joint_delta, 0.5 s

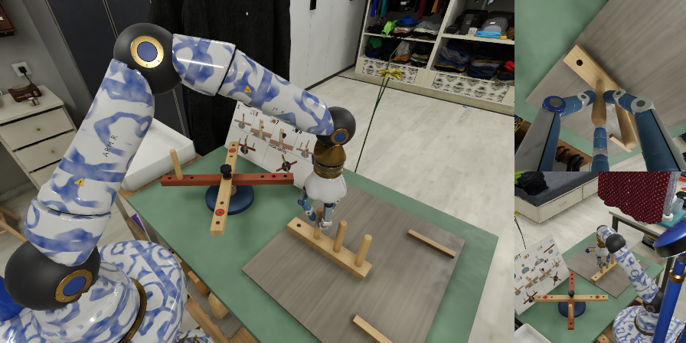R joints -11 41 -45 93 32 59 29, 524 -173 925, -1 -1 -100, 29 -96 1, 13, tips 0 -15 146, 12 6 146, -13 7 146. Torso joints 516. Base. Camera 127 -372 1419, 54 56 -63, 70 -72 -4

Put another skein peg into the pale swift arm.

R498494496496495509504487t500509495i488494494m512493494 B500500500
